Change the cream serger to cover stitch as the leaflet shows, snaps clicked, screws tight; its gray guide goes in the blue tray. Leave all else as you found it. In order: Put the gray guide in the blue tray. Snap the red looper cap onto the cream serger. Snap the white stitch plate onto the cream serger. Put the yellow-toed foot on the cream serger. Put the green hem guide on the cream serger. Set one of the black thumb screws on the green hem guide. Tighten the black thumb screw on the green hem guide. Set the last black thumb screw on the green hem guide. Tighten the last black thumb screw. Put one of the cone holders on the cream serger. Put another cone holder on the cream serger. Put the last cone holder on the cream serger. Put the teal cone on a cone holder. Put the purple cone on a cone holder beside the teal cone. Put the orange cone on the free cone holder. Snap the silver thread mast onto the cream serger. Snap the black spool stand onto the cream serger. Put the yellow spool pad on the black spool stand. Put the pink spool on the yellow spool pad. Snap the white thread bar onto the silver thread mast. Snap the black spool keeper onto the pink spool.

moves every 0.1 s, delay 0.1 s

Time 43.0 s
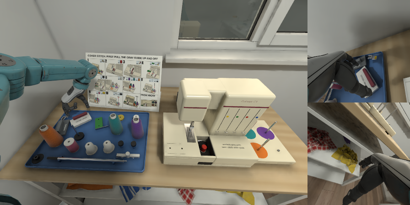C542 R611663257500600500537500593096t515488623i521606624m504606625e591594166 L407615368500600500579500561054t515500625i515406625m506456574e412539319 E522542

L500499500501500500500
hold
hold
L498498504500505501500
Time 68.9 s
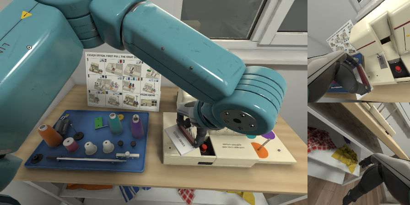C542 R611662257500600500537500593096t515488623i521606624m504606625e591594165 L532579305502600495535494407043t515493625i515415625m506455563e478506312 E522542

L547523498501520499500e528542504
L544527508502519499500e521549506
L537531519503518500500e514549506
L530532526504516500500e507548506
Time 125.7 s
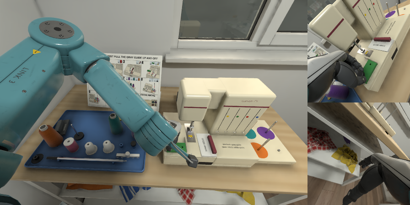C542 R611662257500600500537500593096t515488623i521606624m504606625e591594165 L518603313500600500442500418014t516468624i523439625m506439625e446523326 E522542

L499500501499552500500t500485495m500507497e458487494
L499500501499550500500i499506498
L500500500499546500500t499486496e495469490
L500500501499537499500
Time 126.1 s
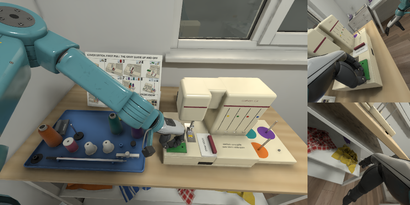C542 R611662256500600500537500593096t515488623i521606624m504606625e591594165 L518603313499600500402499478015t516468624i523438625m506438625e435515322 E522542

L501499501500520499500
hold
Lt499490497i500505499m500506498
Li500504499m500505498
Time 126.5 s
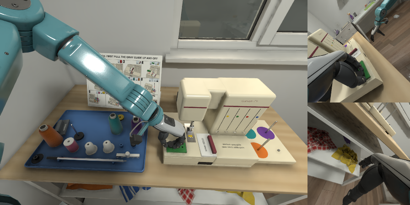C542 R611662257500600500537500593096t515488623i521606624m504606625e591594165 L518603313500600500400500496015t515468624i524439625m506438625e439509321 E522542

Lt499494498i500502499m500503498
Lt500499500i499500500m500501500
L500500500500495500500t500501500i499499500m500499500e490513504
L500500499500482500500t500501500i499498500m500498500
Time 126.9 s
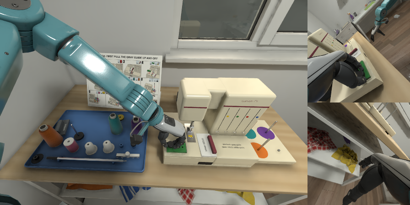C542 R611662257500600500537500593096t515488623i521606624m504606625e591594165 L518603313500600500400500493018t516470625i523438625m506438626e437511322 E522542

L500501500500469500500t500501500i500498500m500498500
L500500501500461500500t500501500i500498500m500498500e501530508
L500499500500454500500i500498500
L501499500500450500500e537514506
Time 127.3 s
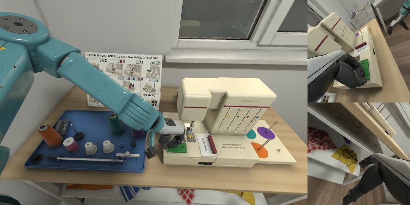C542 R611662257500600500537500593096t515488623i521606624m504606625e591594165 L518603313500600499419499442021t515471624i523436625m506435626e436524325 E522542

L501500500501448500500
L501501500501447501500m500499500e554509502
L500501499500447501500e555505497
L500500499500448501500e551505493
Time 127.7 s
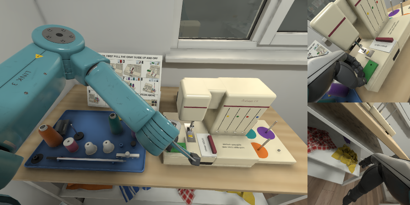C542 R611662257500600500537500593096t515488623i521606624m504606625e591594165 L518603313501600499482499402023t515472624i523435625m506434626e456528326 E522542

L500500500500448501500
L500501499500447501500t500495500i501504500m501506500e537514492
L500502499500447501500e533511491
L501500500500458501500i500504500
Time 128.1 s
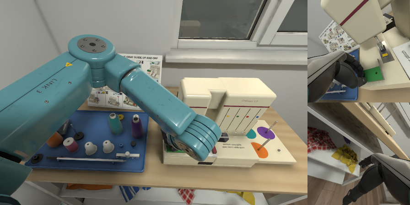C542 R611662256500600500537500593096t515488623i521606624m504606625e591594165 L518603313501600499548499412019t515470625i524436625m506436626e469531324 E522542

L501500500500478501500t501492498i499502499m499504498
L500500499500503500500t503483494i499506497m499508495
L500500499500529500500t503482494m499509495e489489503
L500500500500546500500t502484495i499508498m500510496
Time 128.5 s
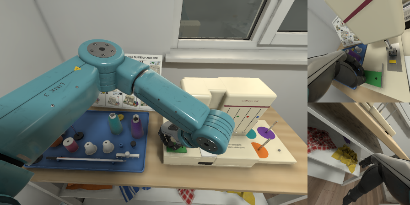C542 R611662256500600500537500593096t515488623i521606624m504606625e591594165 L518603313500600499557499418015t516467624i524437625m506437625e472532323 E522542

L500499501500552500500t501483494i498509498e474482505
L500499501500553500500t501481494m500511496
L500500500500553499500t501482494m499510496e458485506
L500500500500552499500t501483494i499507498m499509496
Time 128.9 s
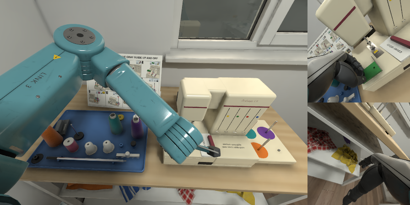C542 R611662257500600500537500593096t515488623i521606624m504606625e591594165 L518603313499600499493499400015t516468624i523438625m507438625e463527325 E522542

L500499501500552500500t501485495i499506498m499508497e448490502
L500500501500552500500t500486495m500507497e450491498
L500500501500552499500t500486496i500505499
L500500501499551500500t500487496e468483492
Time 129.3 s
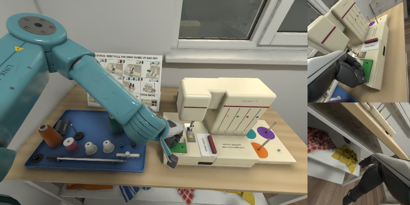C542 R611662257500600500537500593096t515488623i521606624m504606625e591594165 L518603313499600500425500434015t516468624i523438625m506438625e443522326 E522542

L500500500499548500500t500486496
L500500500499542499500t500490497i499504499m500505498e510462488
L500499501500525499500t500497499i499501499m500502499
L501499500500507500500t500501500i500499500m499500500e504494498
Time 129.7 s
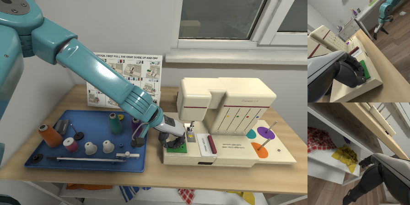C542 R611662257500600500537500593096t515488623i521606624m504606625e591594165 L518603313500600500400500494016t516468624i524438625m506438625e438509321 E522542

L501500499500487500500t500501500i500499500m500499500
L500500500500472500500t500501500i500498500m500498500
Re500500501 L500499501500463500500t500502500i500497500m500497500e494532509
L501499500500456500500
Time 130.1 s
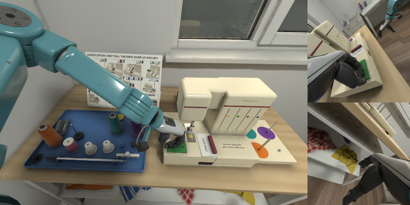C542 R611662256500600500537500593096t515488623i521606624m504606625e591594165 L518603313499600499407499462020t515471624i524436625m506435626e434521324 E522542

L501500500500450500500e532516507
L501500500501447500500
L501500500501447500500m501500500e552510503
L501500499501447500500e554507499
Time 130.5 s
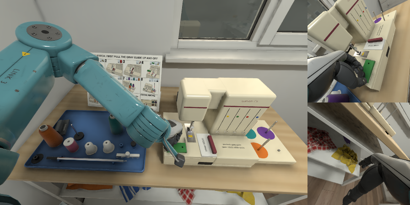C542 R611662257500600500537500593096t515488623i521606624m504606625e591594165 L518603313500600499458499409023t515472624i524434625m506434626e449527327 E522542

L501500499501448501500e552505495
L501500499500448501500
L500501499500447501500t500496500i500503500m500504500e537514493
L500501500500447501500t500495500i500504500m500505500e535507490
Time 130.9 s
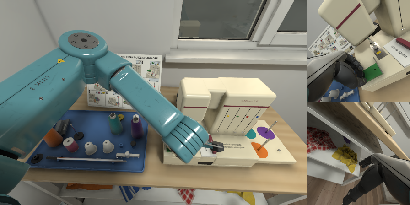C542 R611662257500600500537500593096t515488623i521606624m504606625e591594165 L518603313501600499524499403023t515472624i524435625m507435626e464530325 E522542

L501500500500453501500t500495500i500504500
L501499500500471501500t501494498i500501499m500503498
L500500500500495500500t502486495i499505498m499508496
L500500500501522500500t503480493i498508497m499511495
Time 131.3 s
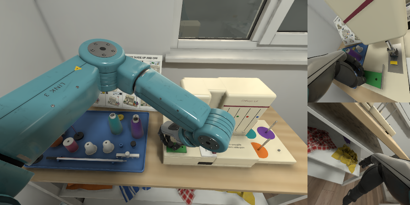C542 R611662256500600500537500593096t515488623i521606624m504606625e591594165 L518603313500600499570499428016t515468624i524437625m507437625e474533322 E522542

L500500500501542500500t502488497i499505499m499507497
L500499500500551500500t501487496i499506498m500507497e473482507
L500499500499553500500t501485495i499507498m500508497
L500500500500553500500t501483494m500509496e461483506
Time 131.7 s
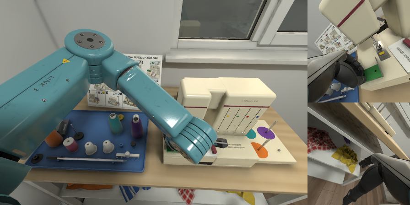C542 R611662257500600500537500593096t515488623i521606624m504606625e591594165 L518603313500600500518500402015t516468624i524438625m506438625e468529324 E522542

L500499500500552499500t501481493i499508498
L500499501500552499500e448489503
L500499501500552500500t500483494
L500499501500552500500i499507497e452491496
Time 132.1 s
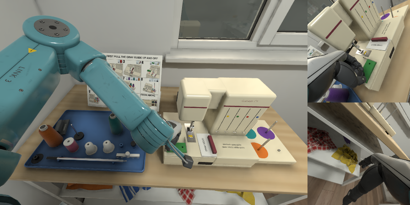C542 R611662257500600500537500593096t515488623i521606624m504606625e591594165 L518603313500600500444500417014t516467624i524438625m506438625e450523326 E522542

L500500501499552500500e462485493
L500500500499549500500t500484495i499506498m500508497e481477491
L500500500499545499500t500483494e506463488
L501499501499530499500i498507498m500509496
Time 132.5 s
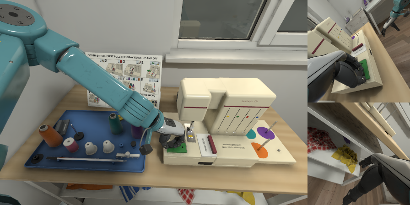C542 R611662256500600500537500593096t515488623i521606624m504606625e591594165 L518603313499600500401499484014t515467624i524438625m506438625e436513322 E522542

L501498501500513499500
hold
Lt500484495i499507498
Lt499490497i500504499m500505498
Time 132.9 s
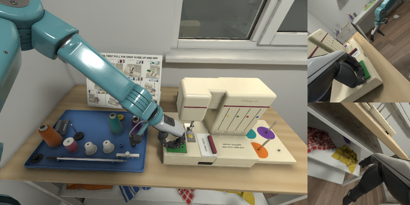C542 R611662257500600500537500593096t515488623i521606624m504606625e591594165 L518603313500600500400500496015t516468624i523438625m506438625e439508320 E522542

Lt500496499i500502500m500502499
Lt500500499i499500500m500499500e497503501
L501500499500490500500t500501500i499499500
L500501499500475501500t500501500i500498500m500498500
L499500500500465500500i500497500m500498500
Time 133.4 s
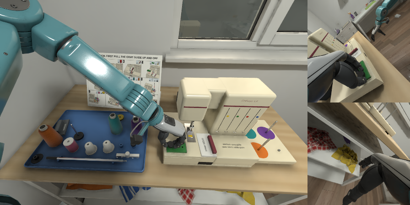C542 R611662257500600500537500593096t515488623i521606624m504606625e591594165 L518603313500600500401500486019t515471624i523437625m506437625e434516323 E522542

L500500501500458500500e507527508
L501500500500452500500
L501500499501449500500i500501500e541512507
L501500499501448500500i500502500
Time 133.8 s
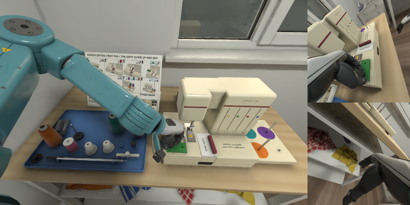C542 R611662256500600500537500593096t515488623i521606624m504606625e591594165 L518603313500600499430499429021t516471624i523435625m506435625e442525326 E522542

L501500499500447501500e554507500
L501501500500447501500e553503496
L501501500501448501500
L500501499501448501500i501500500m500502500e541512492
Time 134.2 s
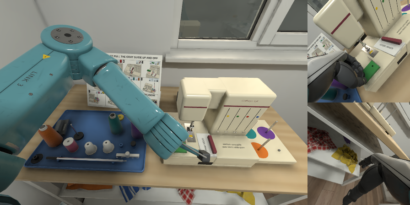C542 R611662256500600500537500593096t515488623i521606624m504606625e591594165 L518602313501600499499499400020t515471624i523437625m506435625e463529325 E522542

L500501499500447502500t500498500i501499500m500501500e534509492
L500500500500449501500t501489497i500504499m500505498e529506491
L501500499500465501500t502477492i499510497m499510495
Lt503470487i498514495m499514493
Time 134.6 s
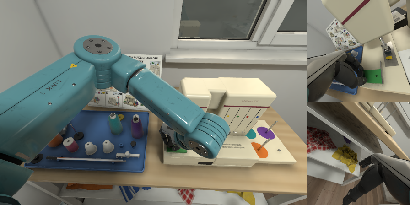C542 R611662257500600500537500593096t515488623i521606624m504606625e591594165 L518603313500600500567500425017t515468624i524437625m506436625e474533322 E522542

L500500500500514500500t503473488
L499500500500538499500t502478492i498511497m500511496
L499500501500550499500t502482493i498509497m500510496
L499500501500553500500t502479492i498510497m500511496e468483507
